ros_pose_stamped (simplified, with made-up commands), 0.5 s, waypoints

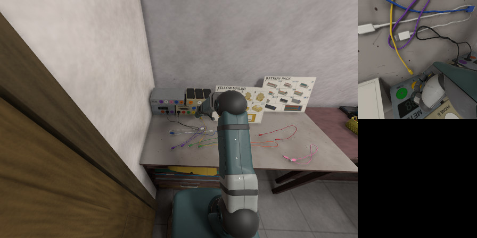R 737 4 63, 74 -50 -46, 7 73 -68, 0, tips 18 41 105, 19 50 107, 7 45 62. Base. Camera 19 176 757, 68 3 -74, 4 -100 0
pose: {position: {x: 0.7365, y: 0.0040, z: 0.0626}, orientation: {x: -0.118, y: 0.845, z: -0.350, w: 0.386}}
gripper: {position: 0.0000}
thumb: {thumb_x: 0.0184, thumb_y: 0.0408, thumb_z: 0.1051}
index: {index_x: 0.0193, index_y: 0.0503, index_z: 0.1074}
middle: {middle_x: 0.0066, middle_y: 0.0452, middle_z: 0.0623}
base: {forward: 0.0000, left: 0.0000, turn_left: 0.000}

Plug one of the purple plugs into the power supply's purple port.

pose: {position: {x: 0.7201, y: 0.0117, z: 0.0672}, orientation: {x: -0.070, y: 0.864, z: -0.333, w: 0.372}}
thumb: {thumb_x: 0.0193, thumb_y: 0.0480, thumb_z: 0.1013}
index: {index_x: 0.0213, index_y: 0.0444, index_z: 0.1015}
middle: {middle_x: 0.0066, middle_y: 0.0452, middle_z: 0.0643}
base: {forward: -0.0002, left: 0.0000, turn_left: 0.000}
